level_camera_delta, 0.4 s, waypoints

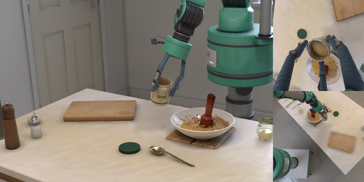R 67 548 1637, -40 91 -9, -37 -7 93, 81. Camera 726, -1 32 95, 100 4 0

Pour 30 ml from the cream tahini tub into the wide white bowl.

R541509491523483517491
